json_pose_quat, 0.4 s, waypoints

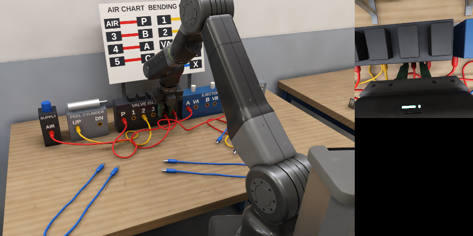R 673 233 63, 25 10 -96, 34 -94 0, 28. Base. Camera -433 259 642, 88 -6 -48, -6 -100 2
{"arm": {"position": [0.673, 0.233, 0.063], "rotation": [0.026, -0.975, -0.173, -0.135], "gripper": 0.028}, "base": [0.000, 0.000, 0.000]}

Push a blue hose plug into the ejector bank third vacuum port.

{"arm": {"position": [0.645, 0.216, 0.121], "rotation": [0.043, -0.944, -0.302, -0.130]}}
